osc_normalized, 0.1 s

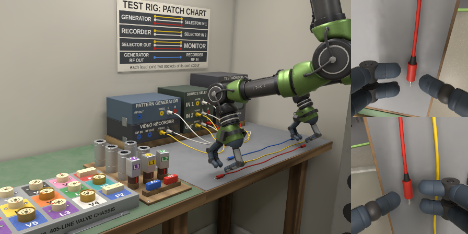R 188 -241 28, 7 -7 -99, 99 -9 8, 19, tips 0 -18 129, 12 18 131, -12 18 130. L 236 274 28, 15 9 -98, -99 10 -14, 19, tips 0 19 129, 12 -18 131, -12 -17 130. Base. Camera -328 1110 413, 66 -72 -21, -73 -68 3

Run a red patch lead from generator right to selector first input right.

[0.003, -0.001, -0.045, 0.000, 0.000, 0.000, 0.70, 0.000, 0.000, 0.000, 0.000, 0.000, 0.000, 0.000, 0.000, 0.000, 0.003, -0.001, -0.043, -0.004, 0.013, -0.004, 0.71, 0.000, 0.000, 0.000, 0.000, 0.000, 0.000, 0.000, 0.000, 0.000, 0.000, 0.000, 0.000]
